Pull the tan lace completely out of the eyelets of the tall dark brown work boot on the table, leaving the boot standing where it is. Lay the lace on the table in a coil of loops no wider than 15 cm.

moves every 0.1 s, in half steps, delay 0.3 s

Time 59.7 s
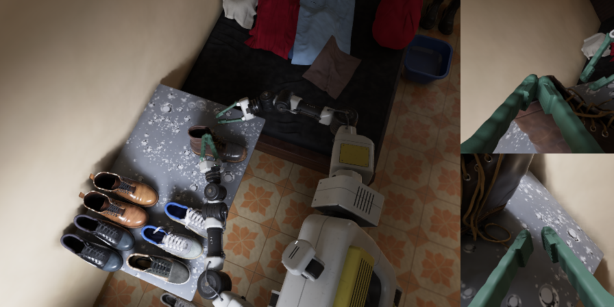C568 R471867441405523478468431565013e609833417 L461838407483495598569570515000e473841254

R522472501500498500500
R527466489504490502500
R525470473510480503500
R524472463513476505500
R523472457513472505500
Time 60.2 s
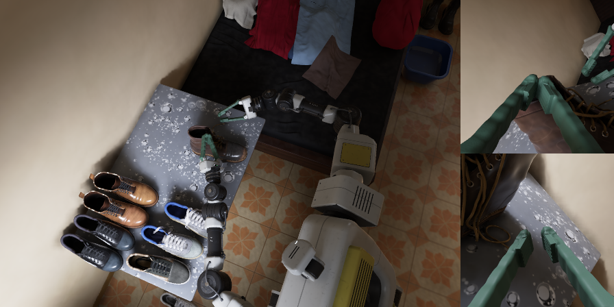C568 R474863441405523477467431564013e612830417 L461838407483495598569570515000e473841254

R520474453513472505500
R516476452513472506503
R507486443509480505503
R499494440504490502496
R493500442502496500500
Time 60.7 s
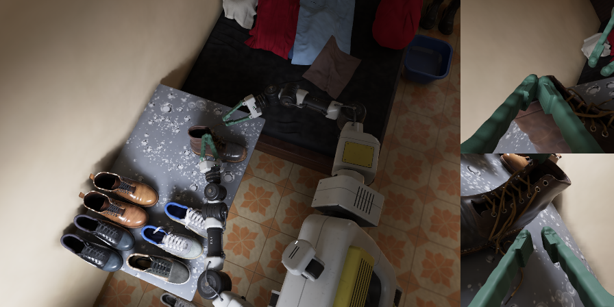C568 R480855430412523458458422547013e615823418 L461838407483495598569570515000e473841254

R490500451
R492502471
hold
hold
hold
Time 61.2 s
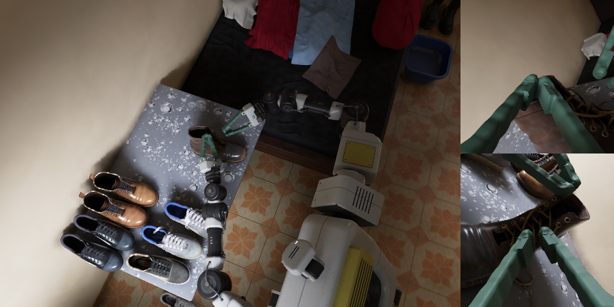C568 R480853415415523453456420541007e617820418 L461838407483495598569570515000e473841254

hold
hold
R487508490506490499500
R475512479510478501500e446536507
R470510471512474501500e434532506
R473508473512476501500
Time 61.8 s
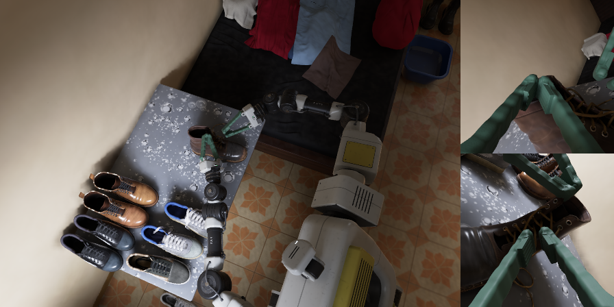C568 R480853415415523452455420540007e617820418 L461838407483495598569570515000e473841254

R479508480508486499500
R485508492
R488508497
R487508495
R487508495
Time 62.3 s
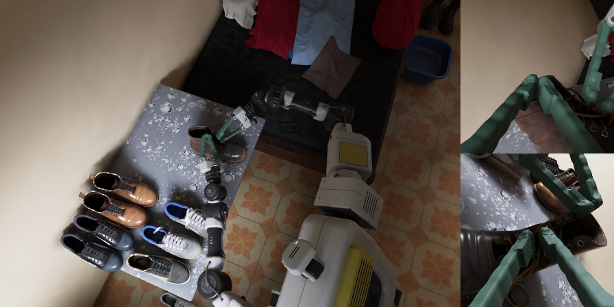C568 R473856409425528440450417524007e603827419 L461838407483495598569570515000e473840254

R487510495
R487510495
hold
R492510497
hold
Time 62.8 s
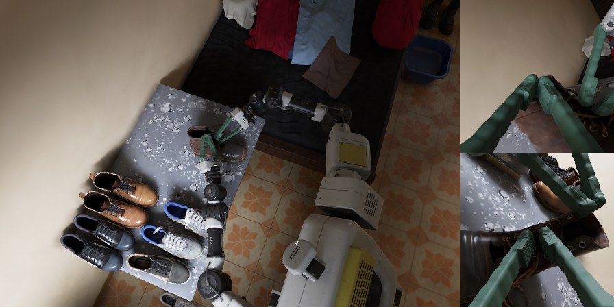C568 R471856408424527441451417524007e600828419 L461838407483495598569571515000e473840254

hold
hold
R498498500504496498500
R502490500510494497500
R494486499508494497500
R490494497504496498500
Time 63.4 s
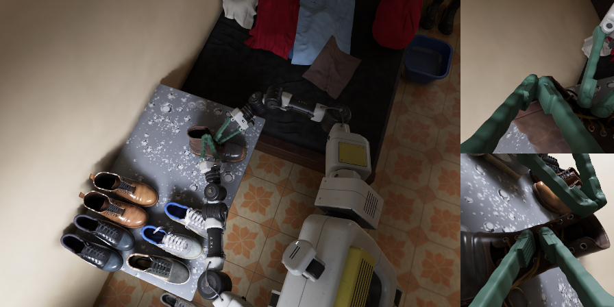C568 R471856407425528441450417524007e600829419 L461838407483495598569571515000e473840254

R494506497
R504514498
R510518499
R508514499
R500508504
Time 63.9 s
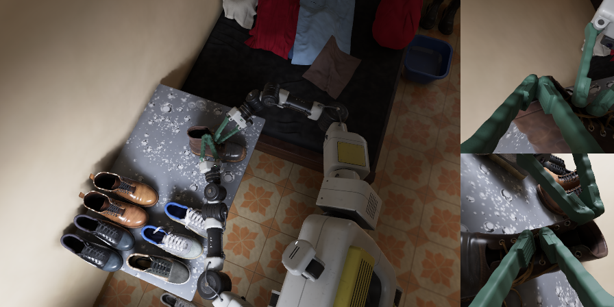C568 R470855406427532439448416518007e596827420 L461839407483495598569570515000e473840254

R491498507
R489500507
R491506505
hold
hold
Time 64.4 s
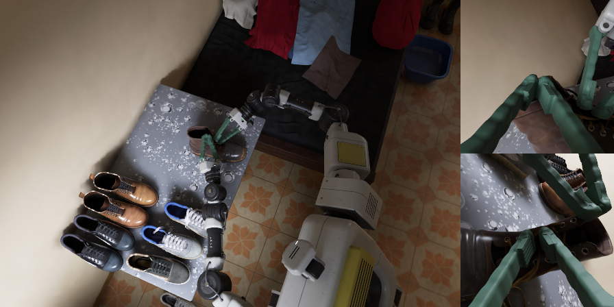C568 R470857407427532439448416518007e597827419 L461839407483495598569570515000e473840254

R495508509500490500500
R495508511498482500500
R493506509496488500500
hold
R497506504
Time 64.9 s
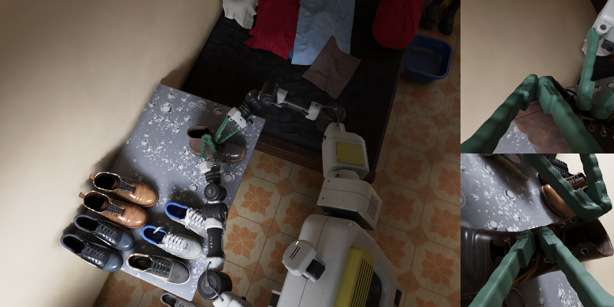C568 R470857407431531435448416515007e594827420 L461838407483495598569571515000e473840254

hold
hold
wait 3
R507498507500502498500
R515494508500506498500
R517494510496514498500
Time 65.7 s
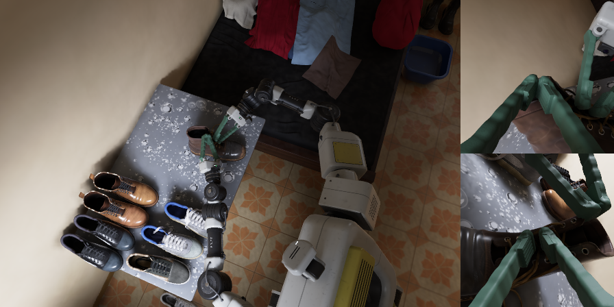C568 R470857408433530432448416515007e588826420 L461838407483495598569571515000e473840254

R513496510492522499500e576500497
R509498511492528499500e586488494
R509496511490532499500e582478494
R509496509490528501500
R505498505494516503500
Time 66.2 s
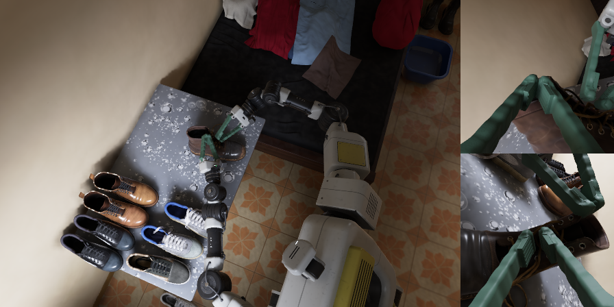C568 R473856409427529438448417522007e599826420 L461838407483495598569571515000e473841254

hold
hold
hold
hold
R500504500491512495500 L496498500
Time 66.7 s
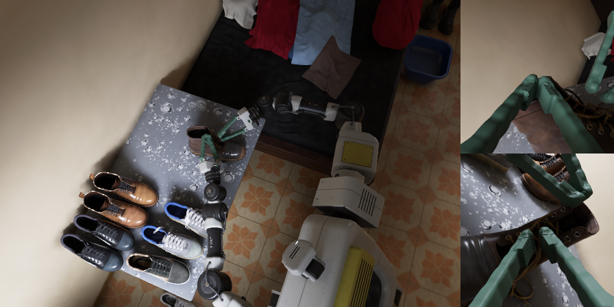C568 R475854411417526451454419536007e612822418 L461838407483495598569571515000e473840254

R500504498485524492500 L494484501
R500502496483530490500 L486478498
R502500496481530490500 L479486496498500500500e485474496
R502500496481530492500 L483502496e490482497
R502502498481530492500 L492514497
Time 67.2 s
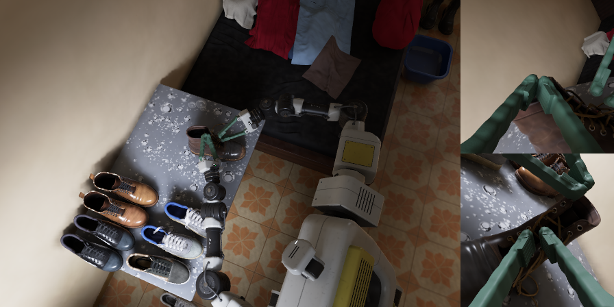C568 R475855410413526459455423546007e616820418 L460836407483497598569571515000e472839254

R502504498481530492500 L496524498
R502506496483530490500 L496532498e508522499
R500506498483530490500 L496540500
R500504500483528492500 L496544500
R500504500489516495500 L496542500
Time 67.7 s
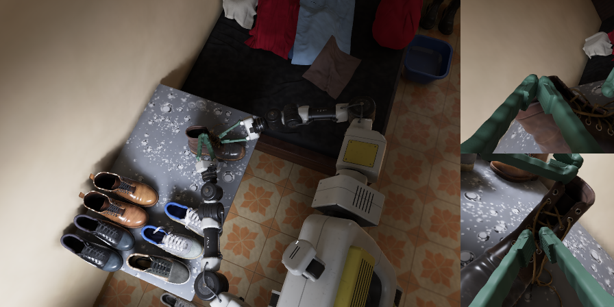C568 R476855409406528480466437570007e621811417 L458835406483496598569571515000e470836253

hold
hold
R496504502500500500500
hold
R498502502
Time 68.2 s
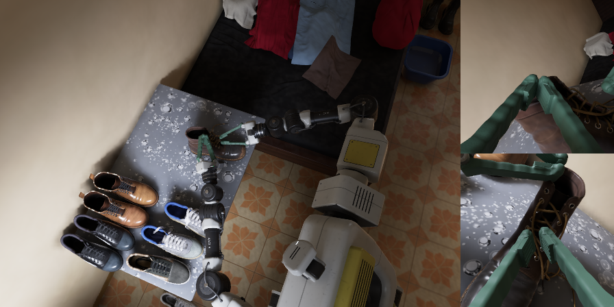C568 R476855408405532492475446580007e622808417 L458838406483495598569571515000e472839253

hold
hold
R485504492
R472504483498502500500
R470504484
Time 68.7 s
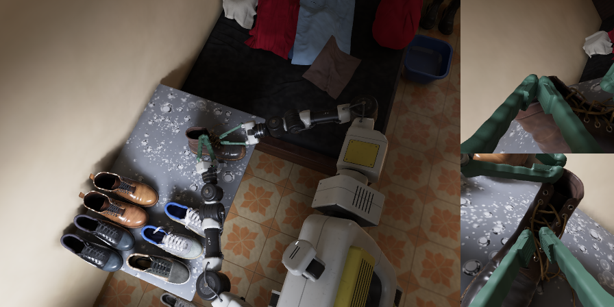C568 R476855409405532492476446580007e622808417 L458838406483496598569571515000e472839253

R474506489498502498500 L496524498
R479510496
R482510500
hold
R496504502
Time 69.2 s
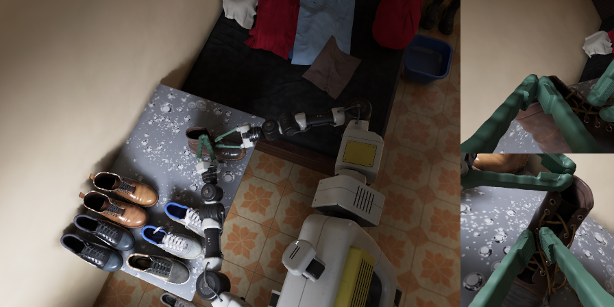C568 R470856405405532493476447582007e619816417 L458838406483496598569571515000e472839253

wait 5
R498504502
hold
hold
hold
R496502502500500500493
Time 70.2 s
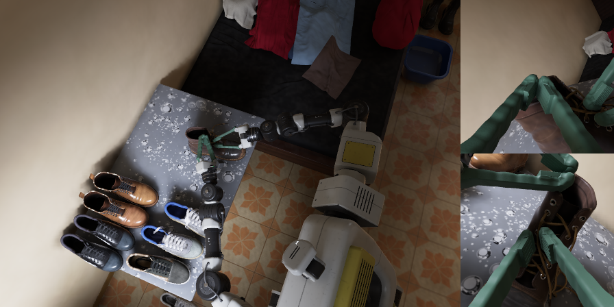C568 R469857405405532493476447582007e617819418 L458838406483496598569571515000e472839253

hold
hold
hold
hold
hold
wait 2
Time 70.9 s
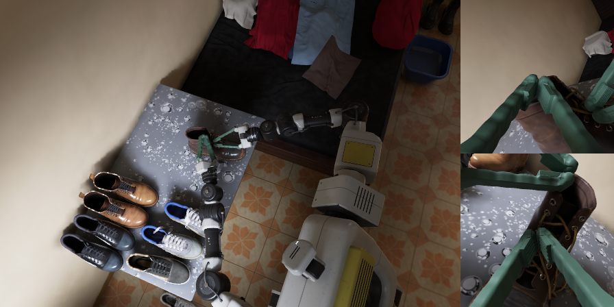C568 R468857405405532493476447581000e617820418 L458838406483496598569571515000e472839253

R505496493496502500500
R508490485492504501500
R505492487484510500500
R499498492476516499500
R496500497472520499500
R496502497472520501500
R496502497472520501500
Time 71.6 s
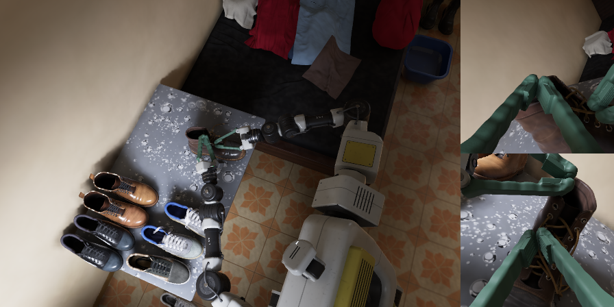C568 R470855403405531495480452585000e618818417 L458838406483496598569571515000e472839253

R496502497472520499500
R494500497472520499500
R493502495474518501500
R493502495474518501500
R494502497472520499500
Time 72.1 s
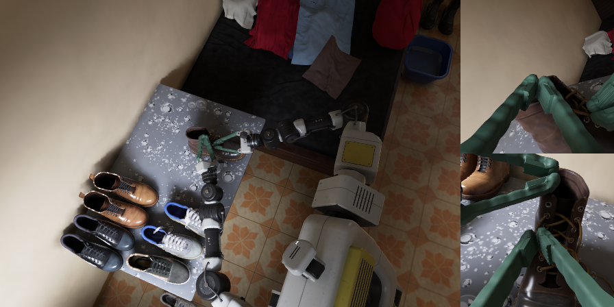C568 R469855402405531505497477597000e617821417 L458838406483496598569571515000e472839253

R491504495472520499500
R487506495472518499500
R485508496472518499500
R485506496474516499500e472520501
R490506497482510498500
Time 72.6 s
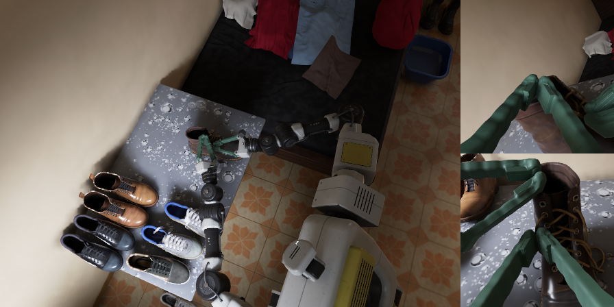C568 R468855400406533513515502599000e613826417 L458838406483496598569571515000e472839253

hold
hold
hold
R492504499
R488506497
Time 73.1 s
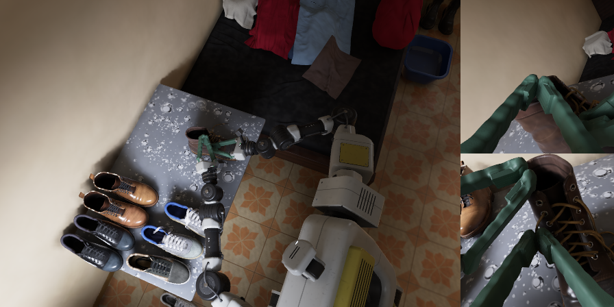C568 R465856399408536517526520594000e607831418 L458838406483496598569571515000e472839253

R490506497
hold
hold
hold
R498504502500500500512
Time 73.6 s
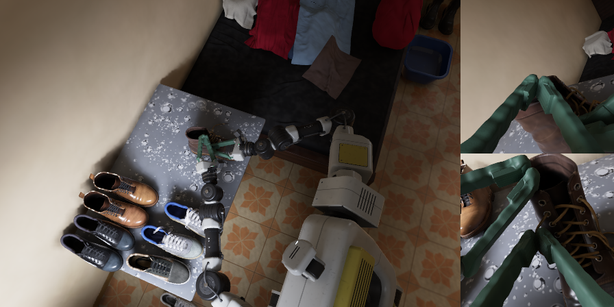C568 R464857398408536517526520594000e606833417 L458838406483496598569571515000e472839253

hold
hold
hold
hold
hold
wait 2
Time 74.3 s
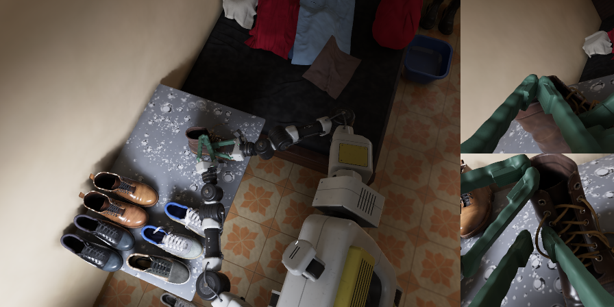C568 R464857398408536517526520594012e606833417 L458838406483496598569571515000e472839253

R516492502
R533482504500500500503
R529482505508494501503
R515492508518488502503 L496522498
R507498511525484503495
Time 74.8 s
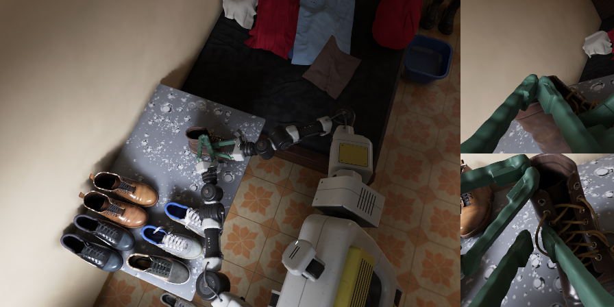C568 R465856398408536517526520594012e607831417 L458838406483496598569571515000e472839253

R506500513529482505500
R505498511529480505500
R503498512529480505500
R504500514529482505500
R504502514529482505500
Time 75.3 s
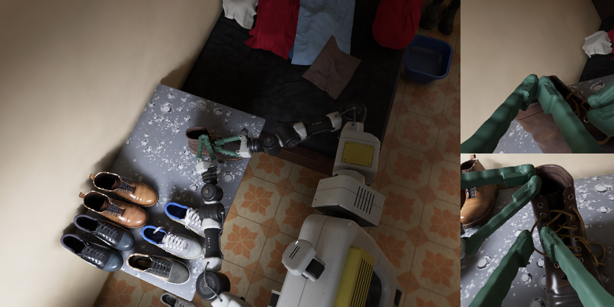C568 R470853400406531513515504599010e616822418 L458838406483496598569571515000e472839253

R503502512529480505503
R501502510529478505500
R499502510525476505497
R499502506521474506500
R499504506521474506500
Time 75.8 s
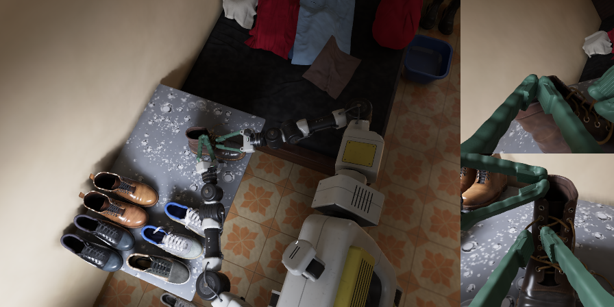C568 R472852403403525503497477597012e620815417 L458838406483496598569571515000e472839253

R499506506521472508500
R497506504521472508500
R497504504521472506500
R498504504521474506500
R498506504521474506500
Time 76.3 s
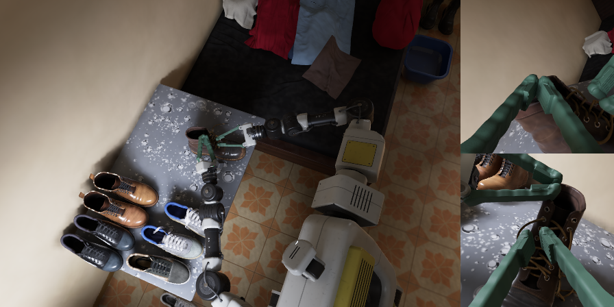C568 R472853405403521485477456587008e620814417 L458838406483496598569571515000e472839253

R498508504521472506500
R497506506521472506500
R499506506521472506500
R499506506523474505500
R499506506523474505500
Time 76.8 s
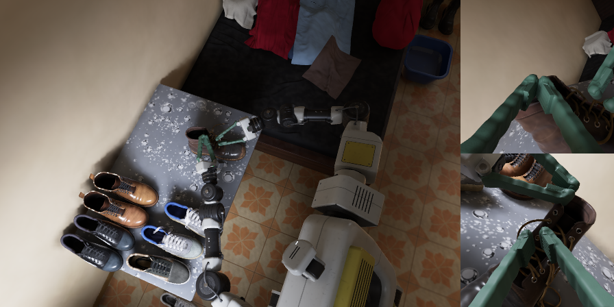C568 R472853405409520465460438568008e617820417 L458838406483496598569571515000e472839253

R498506504521472504500
R498506504521472504500
R499506506521472506500
R499508506523472505500
R498506504521474506500
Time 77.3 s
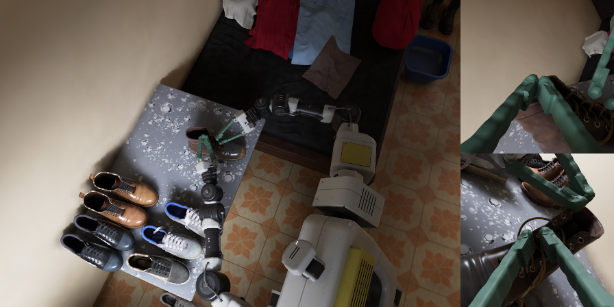C568 R472854407419524447450424542008e608826418 L458838406483496598569571515000e472839253

R500504502512484503500
hold
hold
hold
R488506501494504501500
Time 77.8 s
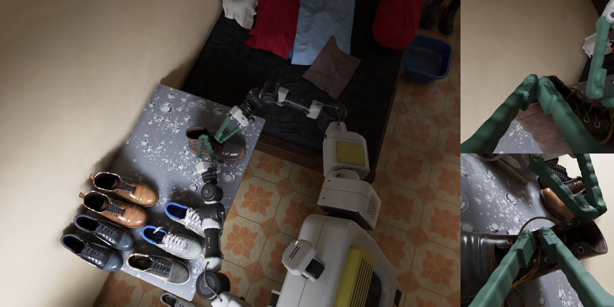C568 R472855408431530434448416517008e595825420 L458838406483496598569571515000e472839253

R480510502488508501500
R480512502
R484510502
R488510501
R488510503
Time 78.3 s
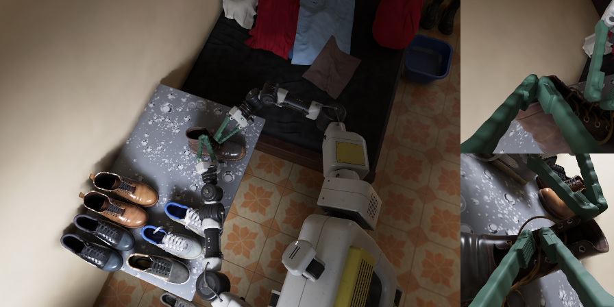C568 R471856407429528435448417521008e594827420 L458838406483496598569571515000e472839253

R488510503500502498497
hold
hold
hold
R496510502500500498508
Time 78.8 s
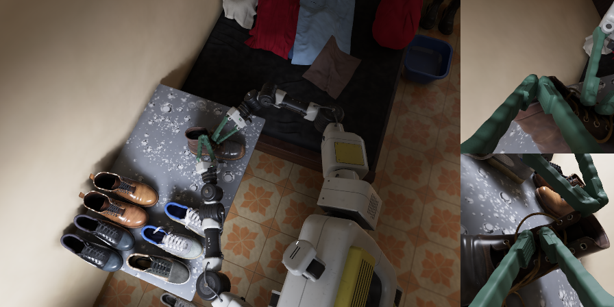C568 R468857408428527436449417522008e592828419 L458838406483496598569571515000e472839253

hold
hold
hold
R494504503
R492500503
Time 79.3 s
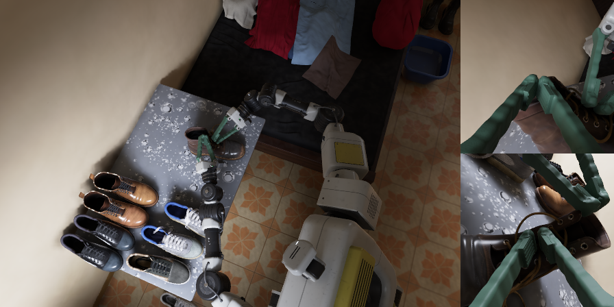C568 R468857408428527436449417522006e592828419 L458838406483496598569571515000e472839253

R490498503
R490498503
R490500503
R492504503
hold
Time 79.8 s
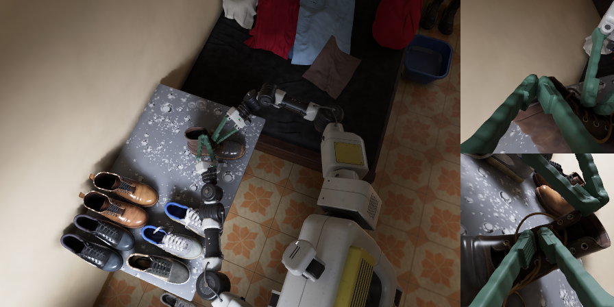C568 R468857408428527436448417523005e592828419 L458838406483496598569571515000e472839253

hold
hold
hold
hold
hold
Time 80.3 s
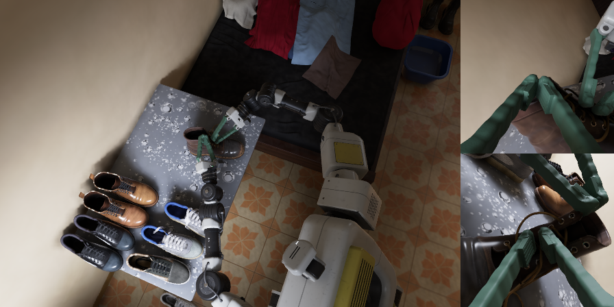C568 R467857408428527436449417522006e591828419 L458838406483496598569571515000e472839253

hold
hold
hold
hold
R496502502
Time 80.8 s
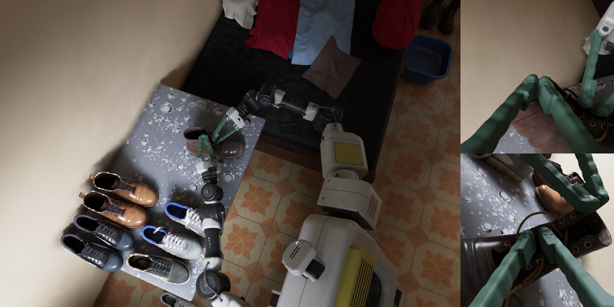C568 R467857408428527436449417522006e591828419 L458838406483496598569571515000e472839254

hold
hold
hold
R508494503500500500503
R519488504498500498500
R519494510491500491500
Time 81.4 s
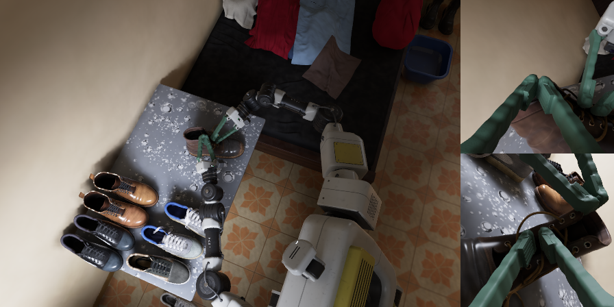C568 R467857408428527436448417522006e591828419 L458838407483496598569571515000e472839254

R512502515484500482500
R504506518481500474500
R504506520479500472500
R504506520479500472500
R504508520479500472500
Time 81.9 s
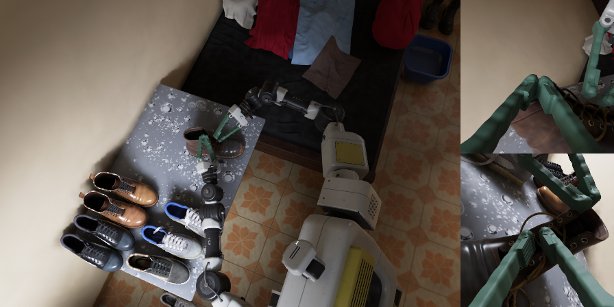C568 R471856410430528434443422528008e592827420 L458839406483496598569571515000e472839253

R502508518479498472500
R500508516481498474500
R498506514483500478500
R497506512485500480500
R495508513485500480500e454468489
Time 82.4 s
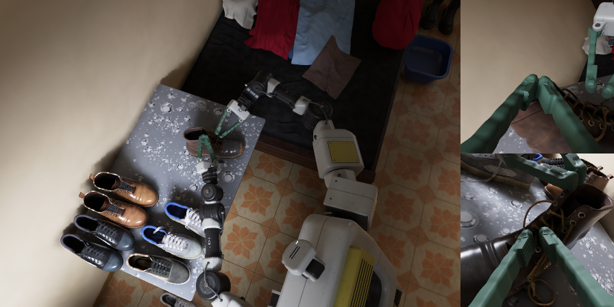C568 R473857415437530428427446541008e576819419 L458839406483496598569571515000e472839253

R492510513483500478500e458478487
R492516513479500474500
R488518514479502472500
R485518512479502472500
R487516512479500472500
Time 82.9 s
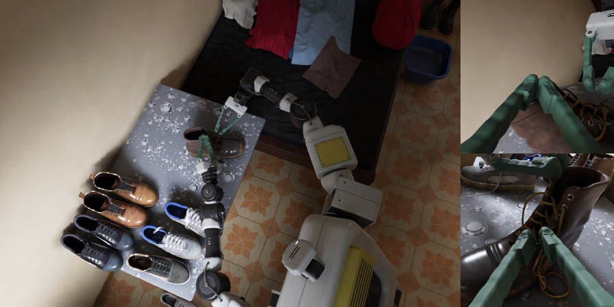C568 R472858418443530423418469548008e561810416 L458839406483496598569571515000e472839253

R487516512479500474500e452542474
R491512507486500484500e474532483
Re491512495 L496520498
R498502502
R500504502500502500500
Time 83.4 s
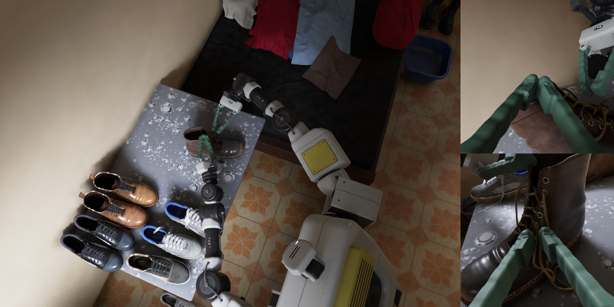C568 R469861422451528417414500551008e546816409 L458839407483496598569571515000e472839253

hold
R498502502
hold
hold
R493504495
